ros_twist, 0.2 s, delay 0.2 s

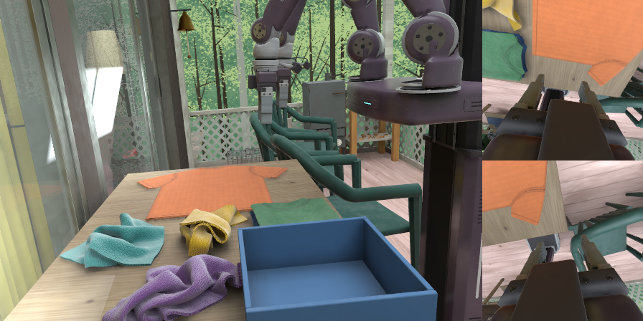R 318 -325 217, 8 0 -100, 0 -100 0, 70. L 410 2 220, 7 0 -100, 0 -100 0, 70. Base. Camera 504 1016 373, -2 -97 -26, -100 4 -8

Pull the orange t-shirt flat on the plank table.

right_twist: {linear: {x: 0.015, y: 0.095, z: -0.126}, angular: {x: 0.00, y: -0.16, z: 0.00}}
right_gripper: {position: 0.058}
left_twist: {linear: {x: -0.001, y: 0.069, z: -0.132}, angular: {x: -0.01, y: -0.13, z: -0.01}}
left_gripper: {position: 0.058}
cmd_vel: {linear: {x: 0.000, y: 0.000}, angular: {z: 0.00}}
